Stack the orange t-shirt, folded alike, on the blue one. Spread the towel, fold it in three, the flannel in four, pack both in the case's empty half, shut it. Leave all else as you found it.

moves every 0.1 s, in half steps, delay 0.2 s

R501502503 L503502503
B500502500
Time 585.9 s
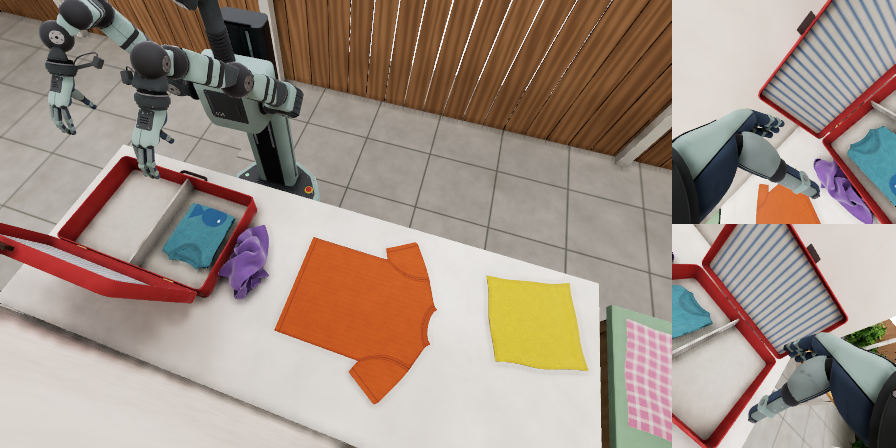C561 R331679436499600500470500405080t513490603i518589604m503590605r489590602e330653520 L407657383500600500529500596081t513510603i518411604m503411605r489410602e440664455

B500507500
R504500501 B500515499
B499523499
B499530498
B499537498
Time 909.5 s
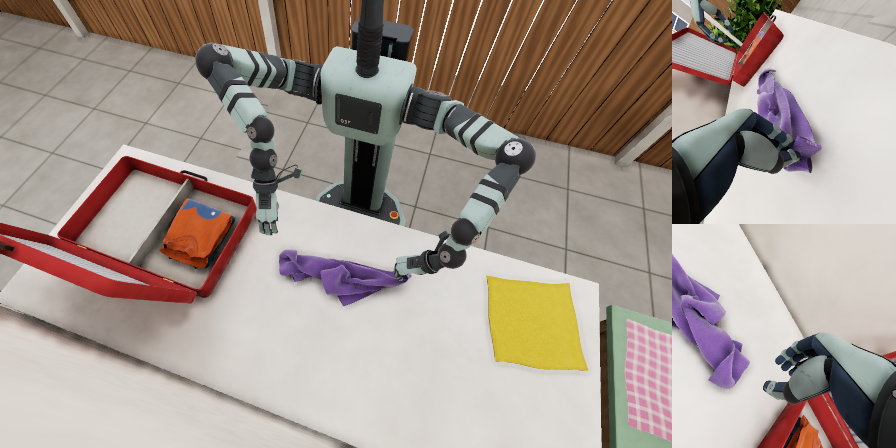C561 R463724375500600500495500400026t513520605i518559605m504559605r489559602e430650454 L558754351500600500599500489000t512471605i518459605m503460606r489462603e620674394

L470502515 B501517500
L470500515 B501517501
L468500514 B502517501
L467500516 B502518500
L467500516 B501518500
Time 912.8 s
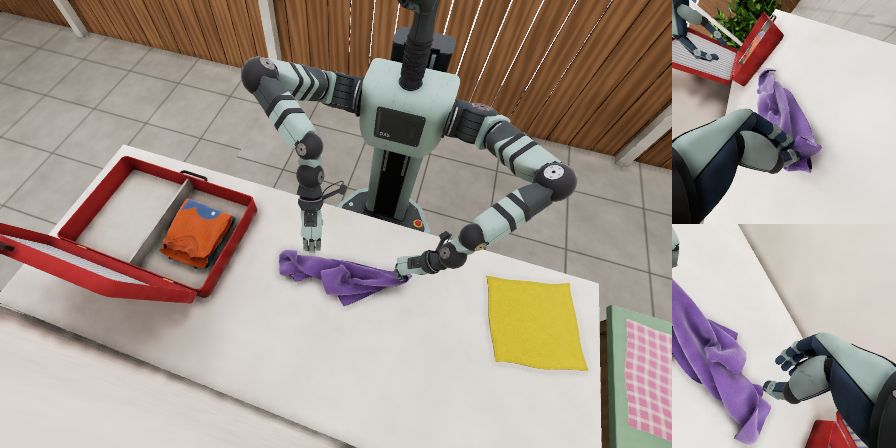C561 R493724362500600500495500400026t513520605i518559605m504559605r489559602e460651441 L558754350500600500599500489000t512471605i518459605m503460606r489462603e636673375

R525544470498488499500
R527548469498486499500i500503500m500503500r500503500
R527548469500486500500
R524544472500488500500
R521538475498488499500
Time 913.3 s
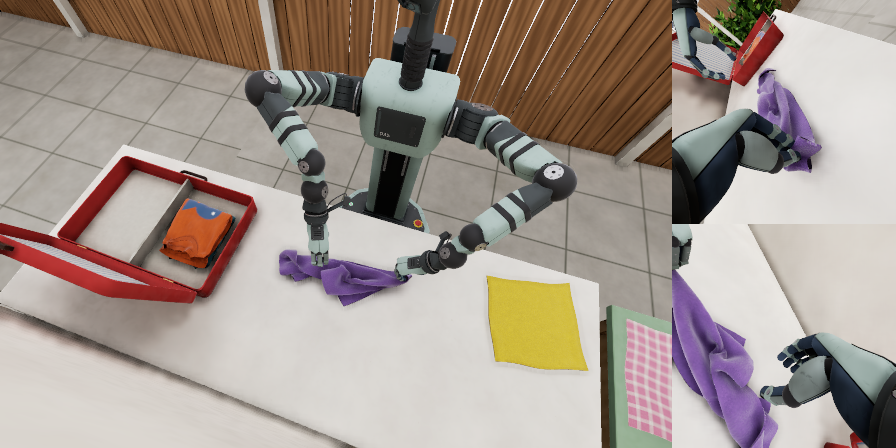C561 R498735355500600500506500400041t512512605i518567606m504566605r489567602e463657431 L558754350500600500599500489000t512471605i518459605m503460606r489462603e636673375

R517530480498490499500
R513524487
R506514494500498500500
hold
hold
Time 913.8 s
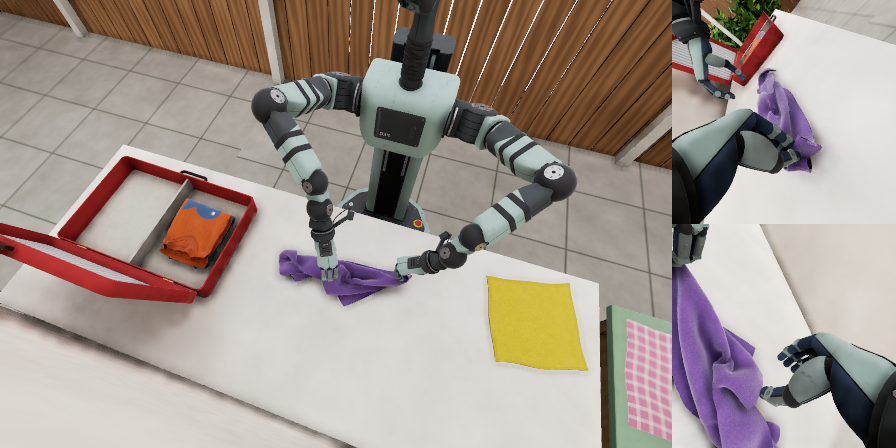C561 R503743349500600500514500401042t512512605i518567606m504567605r489567602e466661425 L558754350500600500599500489000t512471605i518459605m503460606r489462603e636673375

hold
R504504493498502499500t500503500i500499500r500498500
R508508482498506499500t500508499i500496499m500498499
R513514473498512499500t500502500i500498500m500499500
R515520469497514501500m500498500
R517522468497516501500
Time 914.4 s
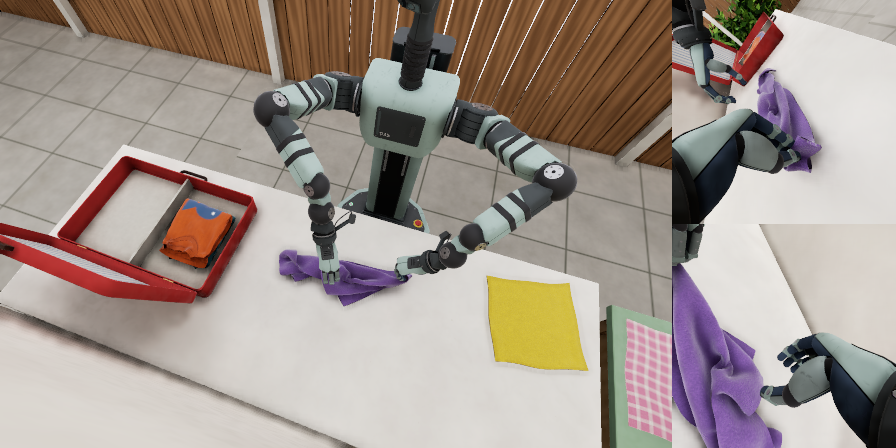C561 R504744346501600500511499401036t513516604i518564605m504566605r489566602e469663422 L558754350500600500599500489000t512471605i518459605m503460606r489462603e636673375

R517524470498518499500t500498500
R514526471498520499500
R513528473497520501500
R515528475497520501500
R514528477497522501500
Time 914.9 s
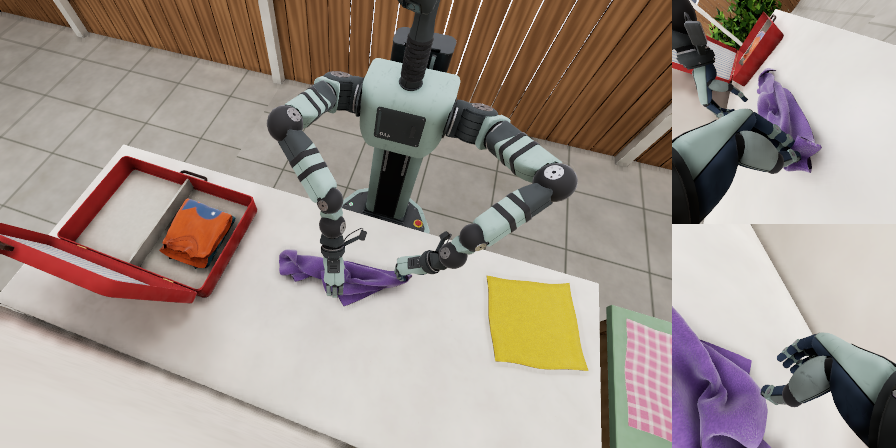C561 R508750338500600498495498400038t512514604i518565606m504564605r489565602e478668414 L558754350500600500599500489000t512471605i518459605m503460606r489462603e636673375

R513534479498526499500
R513534479496528501500
R512538483497528501500
R511540487497524501500e541542480
R508544494498516499500e526542486
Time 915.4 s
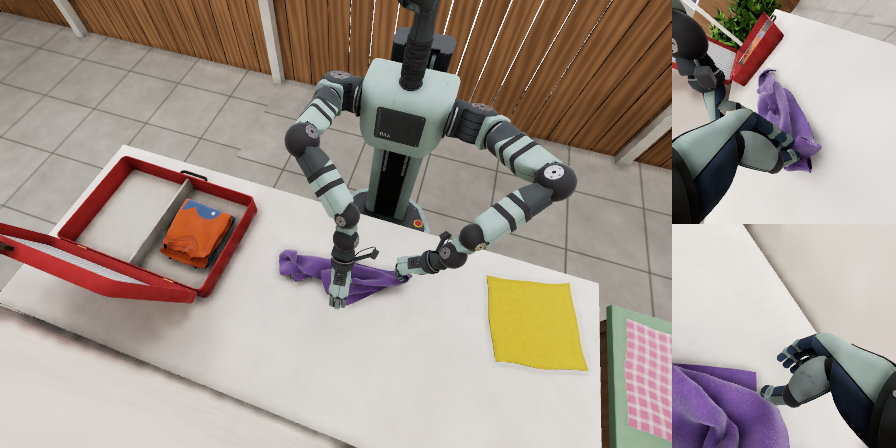C561 R512758331499600496474495404038t512514604i518565606m504564605r489565602e489676408 L558754350500600500599500489000t512471605i518459605m503460606r489462603e636673375

R503544503e509534492
R503532516
R506518525
R510508533
R512502534
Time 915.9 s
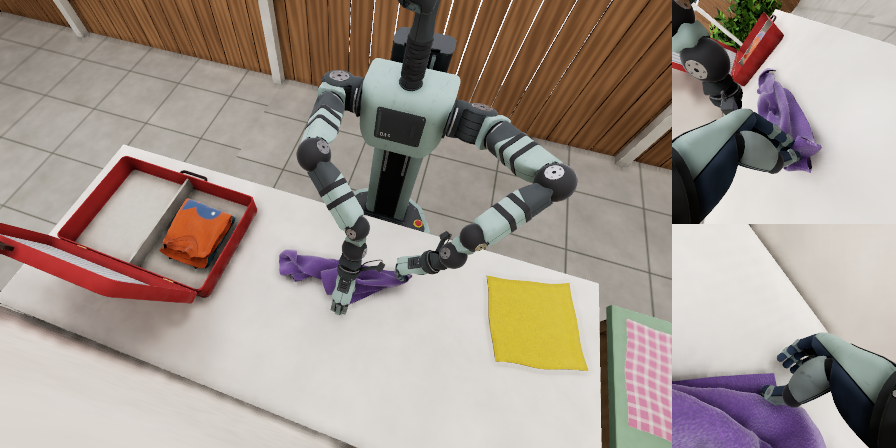C561 R514767331499600495465495407038t512514604i518565606m504564605r489565602e492683406 L558754350500600500599500489000t512471605i518459605m503460606r489462603e636673375

R509502528
R506502521
R503502511
hold
hold
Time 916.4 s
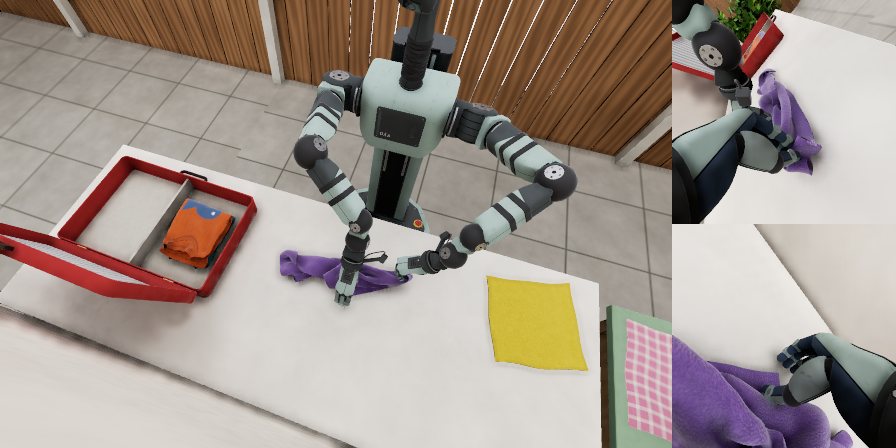C561 R516768338499600495465495407037t512514604i518565606m504564605r489565602e490681406 L559754350500600500599500489000t512471605i518459605m503460606r489462603e636673375

hold
R500500506503502499500t500503500i500496500m500497500r500496500
R501500509507504498500t500507500i500493500m500493500r500493500
R501498509507504498500t500510500i500490500m500490500r500490500
R502498507507502498500t500509500i500494500m500493500r500494500
R500498506507502498500t500503500i500494500m500495500r500494500
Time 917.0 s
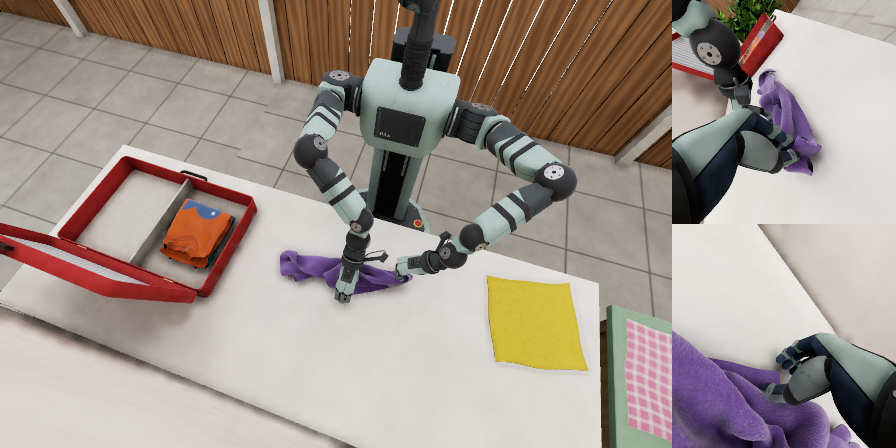C561 R516768339499600499463499407026t512520604i518558606m504558605r489559602e491681406 L559754350500600500599500489000t512471605i518459605m503460606r489462603e636673375

R500500506508502496500t500503500m500496500
R501500509506502496500t500503499i500496499m500499500r500495500
R501498509505504497500t501515496i500491497m500496499r500494500
R501498509507504498500t500501500i500499500m500499500r500499500
R501498509507502498500t501505498i500497499m500498499r500498500
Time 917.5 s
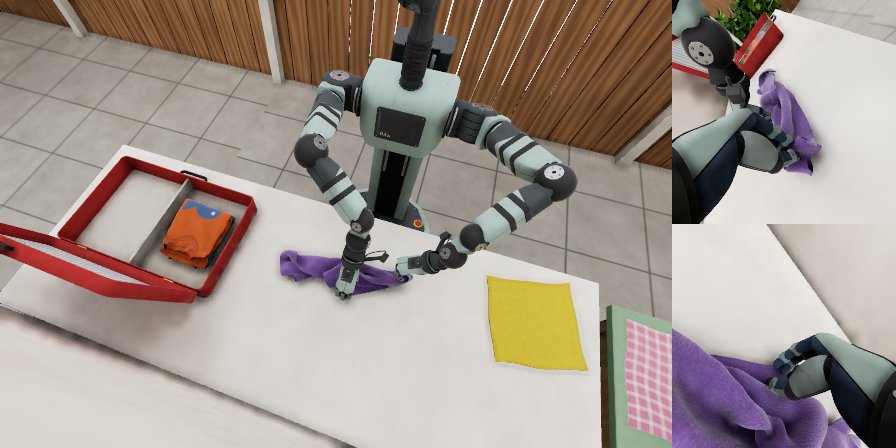C561 R517767341502600504461505408010t513529603i518550605m504553605r489551602e491680406 L558754350500600500599500489000t512471605i518459605m503460606r489462603e636673375

R500500506505502497500t500493502i500504501m500501500r500503500
hold
Ri500503501m500501501
hold
hold
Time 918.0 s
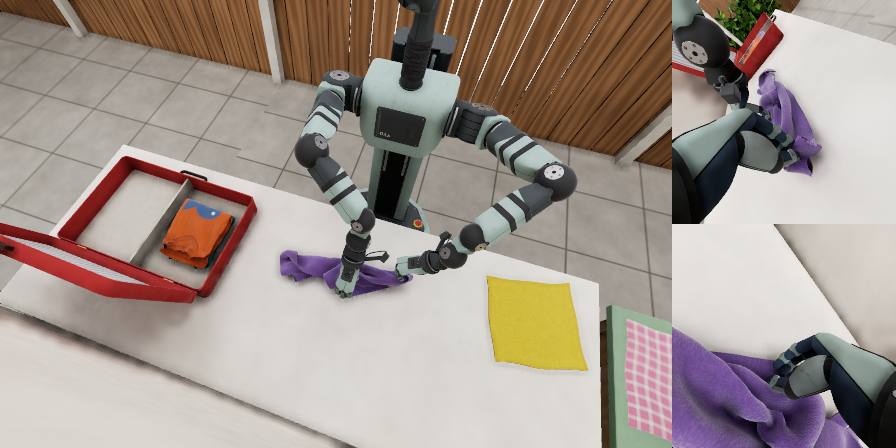C561 R517767342504600508459509409012t513527604i518552605m504552605r489553603e491680406 L559754350500600500599500489000t512471605i518459605m503460606r489462603e636673375

R499506502
R499510502
R499514504
R499512504
R501510504t500499500
hold
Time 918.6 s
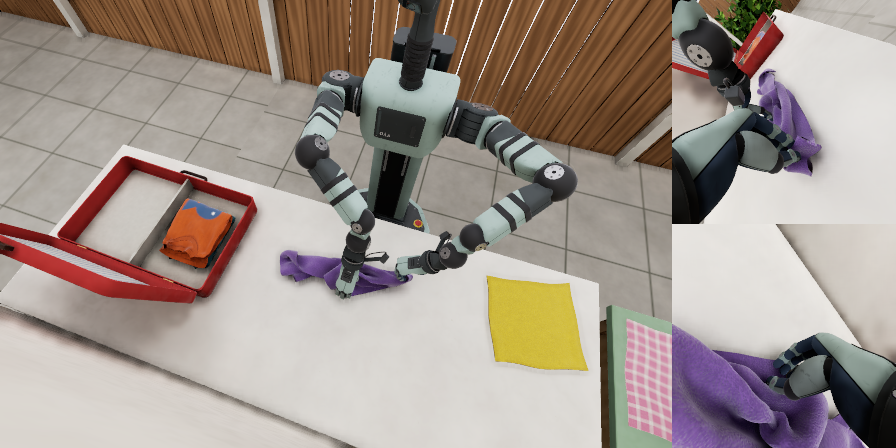C561 R517768342504600508459509409012t513527604i518552605m504552605r489553603e492681406 L559754350500600500599500489000t512471605i518459605m503460606r489462603e636673375

Rt500499501
hold
Rt500496501i500503500m499503500r500502500
R500508506t500492500i500508500m499508500r500506500
R501508509t500486500i500513500m499512500r500509500
R503508509t500482500i500515500m500515500r500509500
R503506509t500482500i500514500m500514500
R501506509t501484500i500513500m500512501
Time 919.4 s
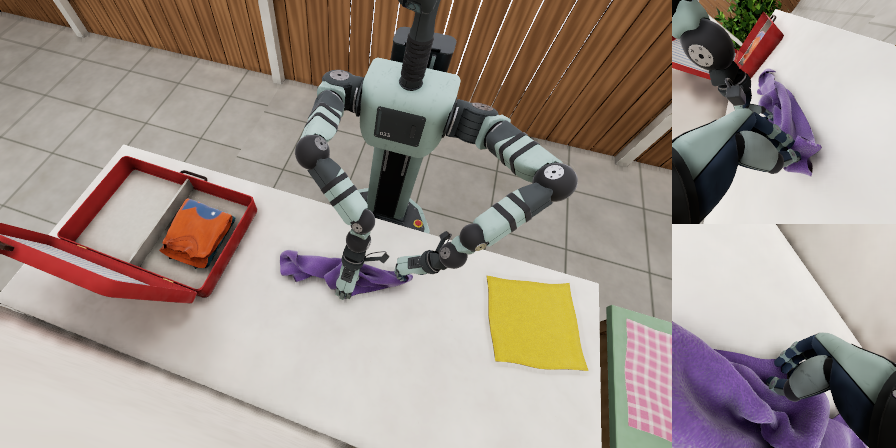C561 R517768342504600508459509409021t512524604i518558605m503558604r489559603e492681406 L559754350500600500599500489000t512471605i518459605m503460606r489462603e636673375

R501506509t501489500
R501506509t501499500i500504500
R501506509t501518498i500493500m500498500r500498500
Rt502530495i500485499m500492500
Rt502532492i500482498m501490499
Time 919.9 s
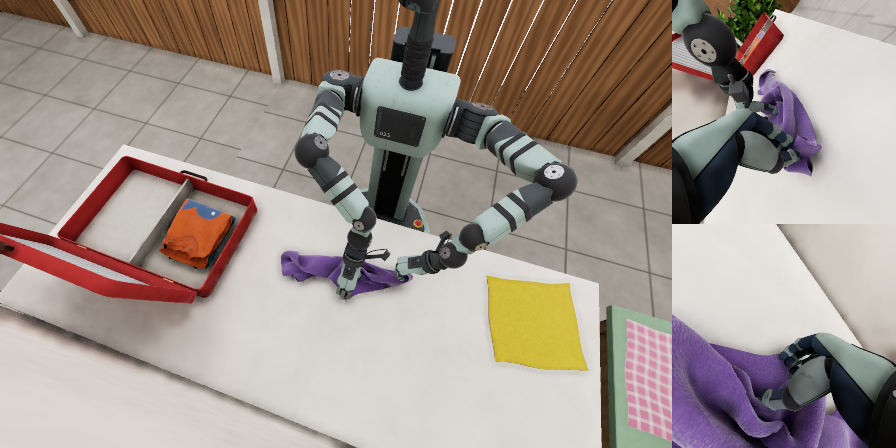C561 R518768344503600508459508409047t513509604i517568604m503569604r489564603e491680406 L559754350500600500599500489000t512471605i518459605m503460606r489462603e636673375

Ri500486497m501491499r500498500
Rt500506499i500493499m500494500r500495500
Rt499495503i500499501m500497501r500494500
Rt499492504i500501501r500493500
R499504504495500503500t499492504r500494500
